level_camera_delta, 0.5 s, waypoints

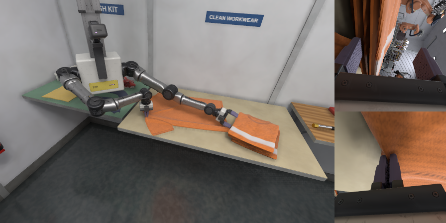R -122 723 1003, 1 100 0, 98 -1 20, 4. L 490 670 894, 85 21 -48, 18 -98 -10, 94. Base. Camera 1555, 3 57 82, 100 -5 0

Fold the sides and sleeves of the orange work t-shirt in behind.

R486500503500500500496 L500500500500500500500 B500500500
